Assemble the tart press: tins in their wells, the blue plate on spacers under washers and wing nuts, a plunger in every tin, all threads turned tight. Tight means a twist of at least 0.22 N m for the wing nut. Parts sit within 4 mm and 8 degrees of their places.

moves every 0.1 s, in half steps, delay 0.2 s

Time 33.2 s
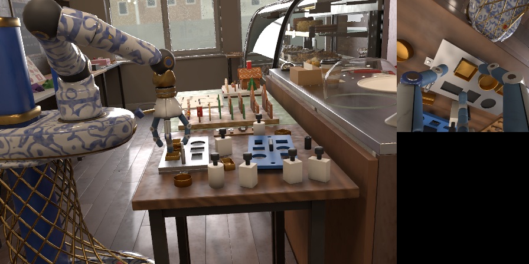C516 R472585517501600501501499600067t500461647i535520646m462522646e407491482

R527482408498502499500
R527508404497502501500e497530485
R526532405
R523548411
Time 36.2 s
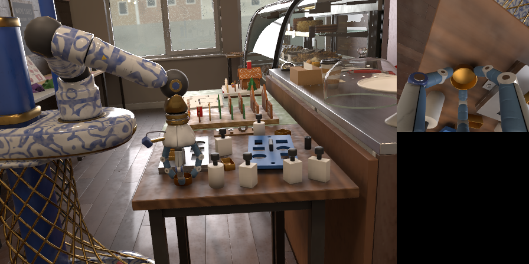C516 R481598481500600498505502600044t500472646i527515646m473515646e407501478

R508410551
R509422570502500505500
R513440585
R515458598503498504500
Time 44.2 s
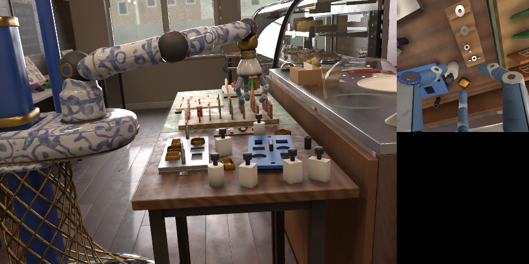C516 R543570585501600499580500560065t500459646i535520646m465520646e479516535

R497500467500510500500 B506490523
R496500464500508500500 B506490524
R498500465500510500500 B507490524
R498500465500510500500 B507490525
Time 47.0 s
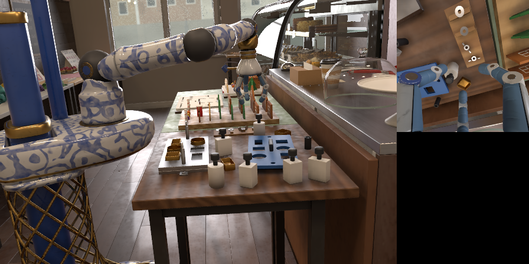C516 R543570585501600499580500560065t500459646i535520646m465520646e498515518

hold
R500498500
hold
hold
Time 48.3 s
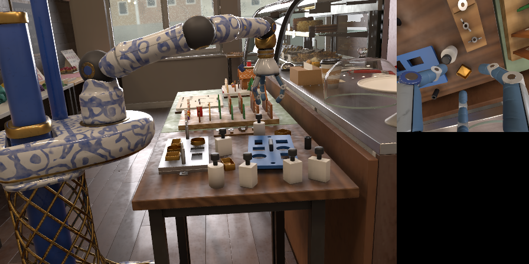C516 R559571579500600499581501558065t500459646i535520646m465520646e498507524

R537582485501504498500e511538523
R522576493501504498500
R509560496
R503544499e503508508
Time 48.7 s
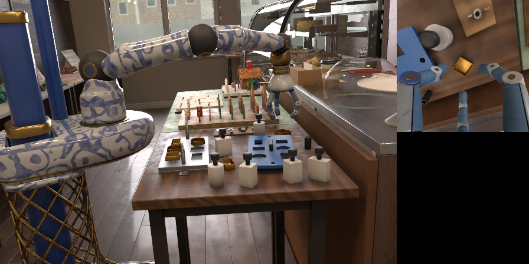C516 R570586575500600499583500556065t500459646i535520646m465520646e501513532

R500522500
hold
hold
hold
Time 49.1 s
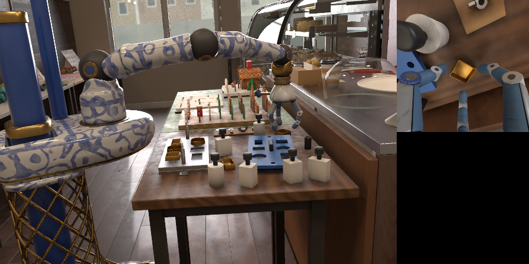C516 R570594575501600499583500555065t500459646i535520646m465520646e502516534

R498510499t500502500i498499500m502499500
R498520499t500504500i496498500m504498500
R498524499t500504500
R499520502t500504500i496498500m503498500
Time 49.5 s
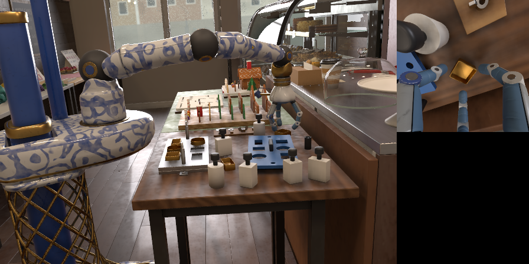C516 R570595575501600499583500555064t500460646i535520646m466520646e502516534

R500514500t500504500i496497500m503498500
R500508500500502500500t500504500i496497500m503498500
Rt500504500i496498500m503498500
Rt500504500i496498500m503498500
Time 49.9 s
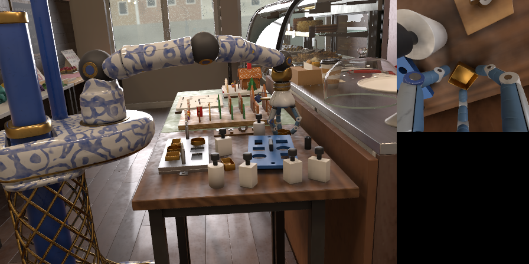C516 R570599575501600499583500555053t500466646i530517646m470518646e502518534

Rt500504500i500501500m499501500
Rt500504500i500501500
Rt500504500
Rt500504500
Rt500504500
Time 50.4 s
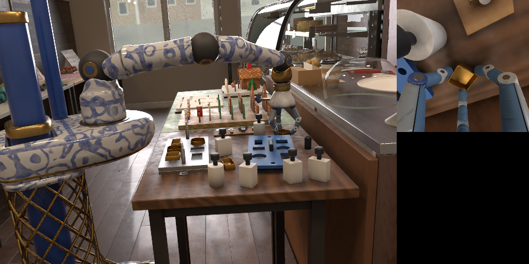C516 R570599575501600499584500555049t500471646i529517647m470517646e502519534

Rt500504500
R500496500t500504500
R500478500t500504500
R498452499500498500500t500504500
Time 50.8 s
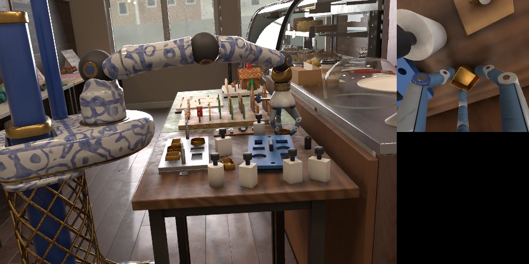C516 R570599575501600499584500555046t500476646i529517647m469518646e502519534

R491424495500492500500t500504500
R479406489502484501500t500504500
R457408478504476502500t500504500
R438420468504470502500t500504500
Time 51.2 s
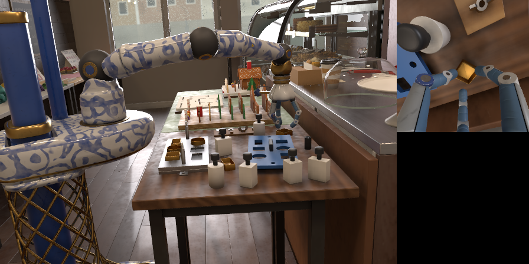C516 R570590574501600499582500557043t500481646i529517647m469518646e501513532

R420440459504468502500t500504500
R409458454503468504500t500504500
R402478450503468504500t500504500
R399490451504466505500t500505500
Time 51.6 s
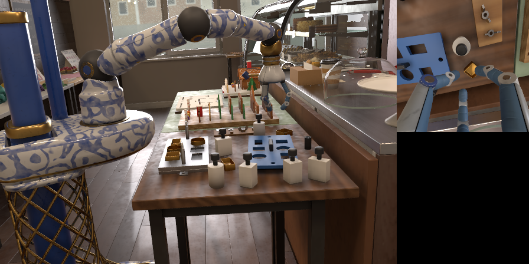C516 R558574569501600501570498571040t500486646i528517647m469518646e494499518

R398500450504466505500t500505500
R400508449504468505500t500505500m499500500
R402516450503468504500t500505500
R401522452503468504500t500502498i495496498m504497499
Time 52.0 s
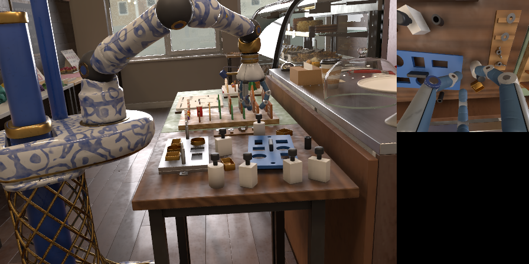C516 R538571559500600503551497586036t500491647i528517647m469518646e483490500

R401526452504468505500t500502500i498498500m501499500
R403532453504468505500i496497500m504498500e439512435
R406538452505468503500i497498501
R410542456504468502500i496498500m503498500
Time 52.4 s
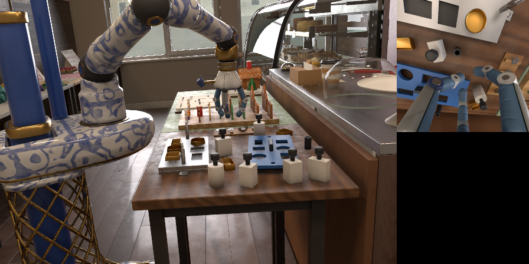C516 R517575549497600505531496595030t500495646i526515646m471517646e470488486

R419546461503470504500i496498500m503498501
R431548467503474504500i495498500m503498501
R454544476501484503500i496498500m504498500
R473536486500492500500i496497500m505497500
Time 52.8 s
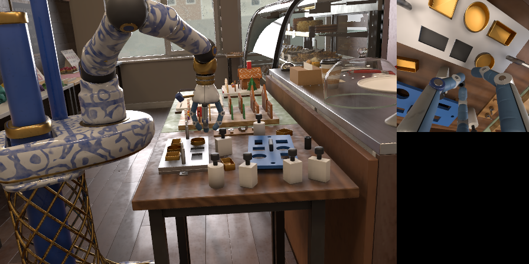C516 R499584540495600507509494599024t500496647i522513647m474515646e457491475

R490522497i496497500m505497500
Ri496497500m504498500
R500502500i495498500m505497500
Ri495498500m505497500
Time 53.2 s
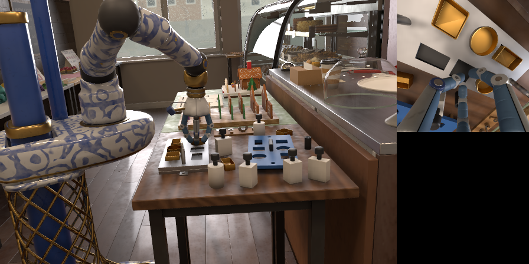C516 R492592537494600507501493600017t500496647i518510647m478512647e454494471

Ri495498500m505497500
Ri495497500m505497500
R500496500t500491500i499499500m505497500
R502478501t500485500i505503500m499501500e493496496
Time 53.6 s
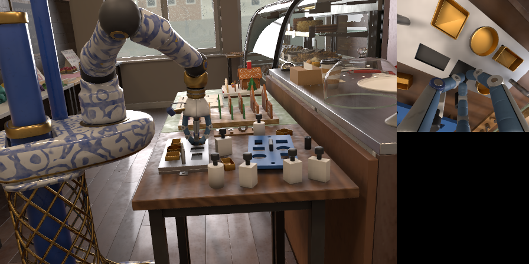C516 R492592537494600507501493600009t500496647i512507647m484509647e455494471

R509456505500504500500t500481500i511506500m492505500
R528436515500514500500t500482500i515508500m487508500
R551428524497522501500t500482500i516509500m484509500
R572434535496528500500t500483500i516509500m484509500
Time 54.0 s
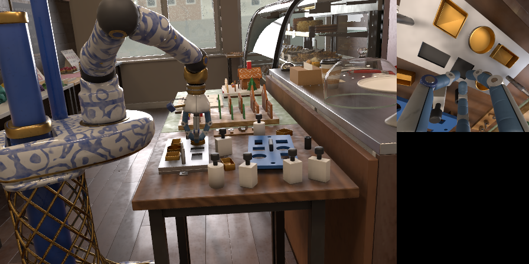C516 R492587537494600507502493600019t500482647i515509647m485509647e453493471

R584448543496530500500t500488500
R591462546498530499500e563492552
R594474548498530499500e567502554
R597484547496532498500e568508560
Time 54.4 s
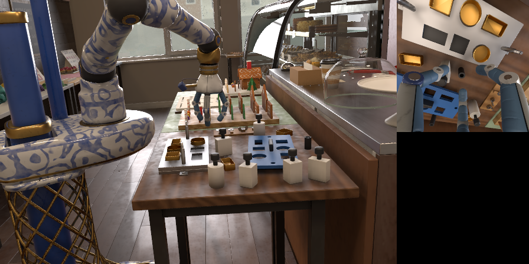C516 R506574543495600506520496598060t500461647i533519647m467519647e460486480

R598492550497532496500
R598498550497530496500
R599504548497530496500
R599512548495532497500
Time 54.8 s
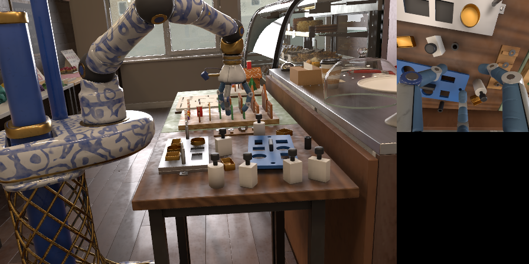C516 R526570553497600505542497591065t500459647i535520647m465520647e475487492

R597520547495532497500
R597528547497530496500
R595536546497530496500
R590546544496532495500
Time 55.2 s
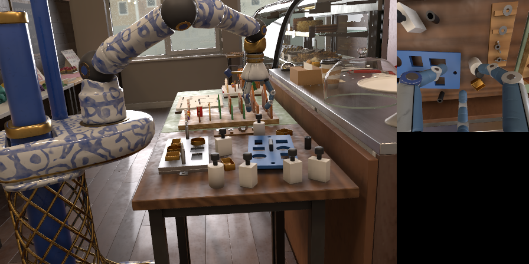C516 R546572563498600502561500579065t500459647i535520647m465520647e488493508

R582558542496530495500
R567568532496528495500
R549572523497524496500
R529562513497516496500
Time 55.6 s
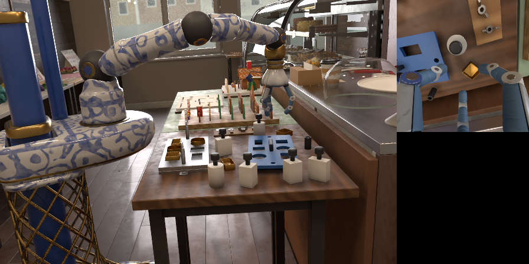C516 R565580572499600501576500564065t500459647i535520647m465520647e499506527

R515546505
R504526500499502497500
R501510498
hold
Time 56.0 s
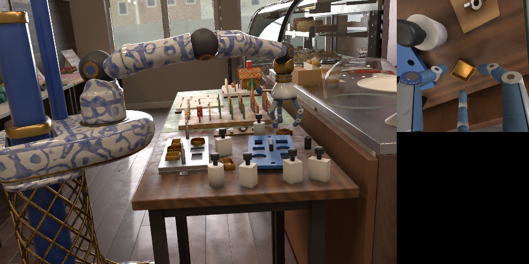C516 R572593576500600499584501555065t500459647i535520647m465520647e502516537

hold
R500510500t500503500i497498500m503498500
R500518500501500498500t500505500i495497500m505497500
R500522500t500505500
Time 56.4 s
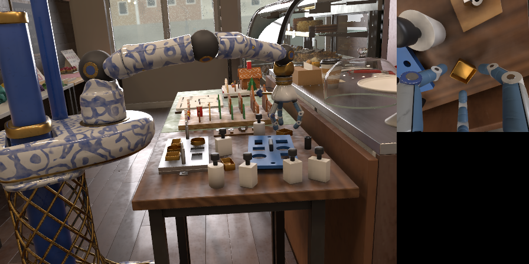C516 R572594576501600499584500554065t500459647i535520647m465520647e502517537

R500520500t500505500i495497500m505497500
R500516500t500505500i495497500m505497500
Rt500505500i495497500m505497500
R501502498t500505500i499500500m501500500
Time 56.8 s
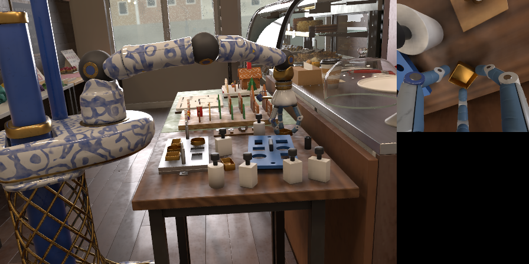C516 R572599576501600499584499555053t500465647i530517647m470517647e502519536

Rt500505500
Rt500505500
Rt500501500i497499499m503499499
Rt500503498i491495497m509495497
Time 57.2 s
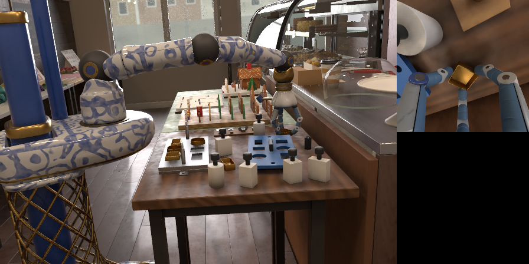C516 R572599575501600499584499555048t500471647i529516647m471517647e502519536

Rt500507497i486492495m514492495
Rt500509497i485492495m515492495
Rt500509497
R500496500i486494495
R500476500m514494495
R498452499500498500500
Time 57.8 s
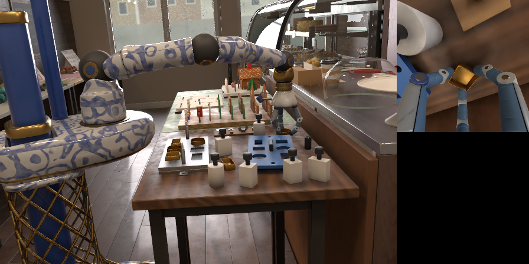C516 R572599575501600499584499554044t500473646i528514646m473515646e502519536

R489424495500492500500
R477406488500484500500
R455406477502476501500
R435420469504470502500
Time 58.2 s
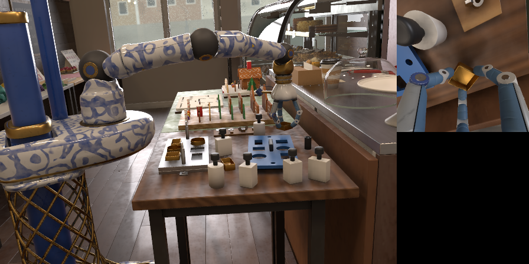C516 R571590575501600499583499556043t500473646i528515646m473515646e501514535

R418442458504468505500
R407460453504468505500
R399478451503468504500
R398490450503468504500
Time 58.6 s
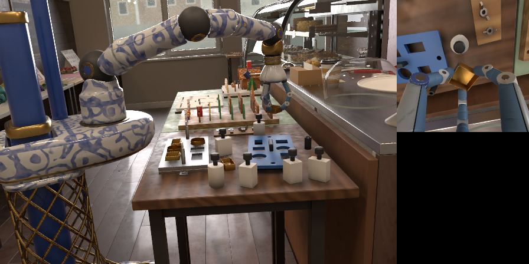C516 R559574569501600501570498571043t500473646i528515646m473515646e495499519

R398502450504468505500
R398510450504468505500i485495495m515495495
R399516451504468505500
R399520451503468504500
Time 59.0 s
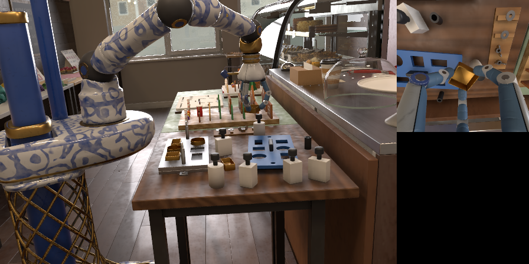C516 R539571559500600504552497585043t500473646i528515646m473515646e483490501

R402526450503468504500e442502434
R403532453504468505500
R405538454504468505500
R408542455503468504500
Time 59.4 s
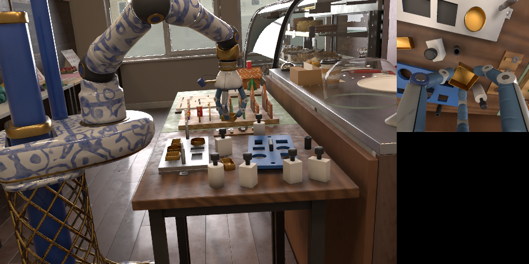C516 R518575549498600505532496595043t500474646i527515646m473515646e470487487

R417548460503470504500
R431550467503474504500
R454544476504484502500
R472534488502492501500e491522482
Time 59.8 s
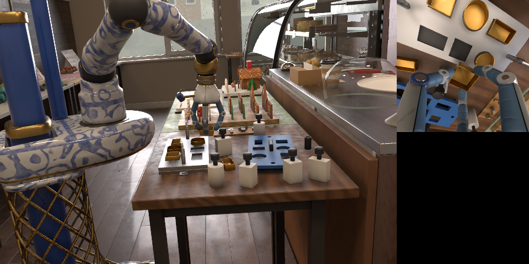C516 R499584540494600507510494599043t500474646i527515646m473515646e458489476

R487520495
R496510498
hold
hold
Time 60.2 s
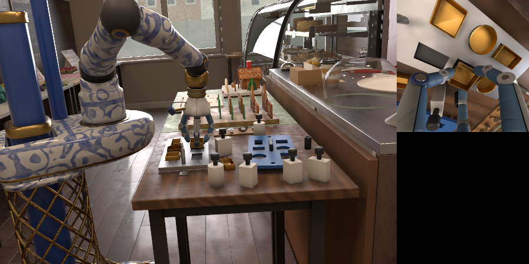C516 R492592537493599508502493600043t500474646i527515646m473515646e455494472

Ri485495495m515496495
hold
hold
R503502499
R503506499500502500500
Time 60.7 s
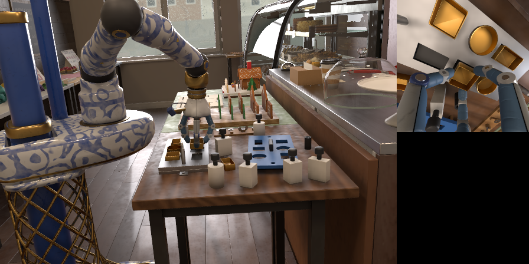C516 R492592537493599507502493600043t500474646i527515646m473515646e456494472

R500508500
R500508500
R502506496
R505504496499500497500
